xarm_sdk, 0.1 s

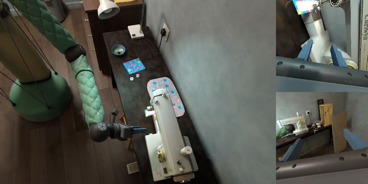R 844 -29 368, 54 84 -7, 84 -53 13, 110. L 812 739 132, 7 90 -43, 52 33 78, 48. Camera 1024 606 965, -44 19 -88, 28 96 7
right.set_servo_cartesian([843.9, -29.4, 368.1, 119.0, -81.4, 118.5])
right.set_gripper_position(850)
left.set_servo_cartesian([812.4, 739.4, 132.3, 118.5, -26.8, 162.0])
left.set_gripper_position(373)

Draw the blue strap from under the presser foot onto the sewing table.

right.set_servo_cartesian([844.3, -29.7, 367.9, 118.6, -81.4, 118.8])
left.set_servo_cartesian([778.9, 745.0, 115.2, 117.7, -18.4, 165.3])
